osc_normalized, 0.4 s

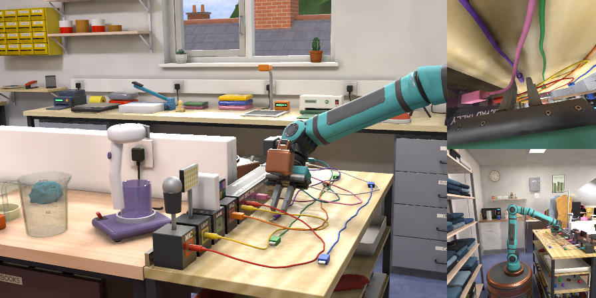R 555 253 28, -19 68 -71, -96 -26 0, 20. Base. Camera -344 1385 471, 68 -70 -19, -72 -69 -3

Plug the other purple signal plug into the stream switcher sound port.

[-0.003, 0.009, -0.039, 0.000, 0.000, 0.000, 0.63, 0.000, 0.000, 0.000]
